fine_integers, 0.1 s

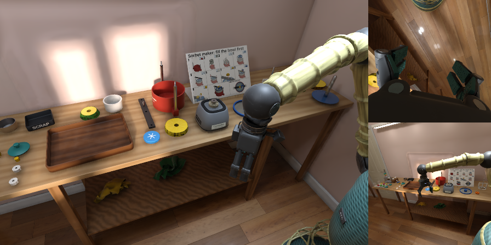R 630 117 275, 0 0 -100, 15 99 0, 100. Base. Camera 686 601 816, 20 -74 -65, -96 -28 2
62996,11729,27508,-2435,-31318,-21,10015,0,0,0

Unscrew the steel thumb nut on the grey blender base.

64615,6738,26990,-4884,-31029,-25,9511,0,0,5
